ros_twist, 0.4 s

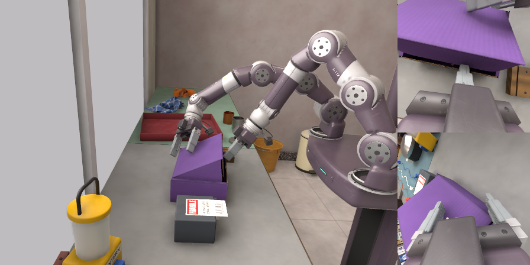R 628 -58 105, 21 73 -65, 63 -61 -48, 94. L 456 -36 108, 56 7 -82, 3 -100 -7, 0. Base. Camera 556 949 566, 1 -93 -36, -100 -4 6

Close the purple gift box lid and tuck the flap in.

right_twist: {linear: {x: -0.005, y: -0.003, z: -0.011}, angular: {x: -0.03, y: -0.28, z: 0.07}}
right_gripper: {position: 0.094}
left_twist: {linear: {x: -0.031, y: 0.006, z: -0.012}, angular: {x: -0.01, y: -0.12, z: -0.01}}
left_gripper: {position: 0.000}
cmd_vel: {linear: {x: 0.000, y: 0.000}, angular: {z: 0.000}}
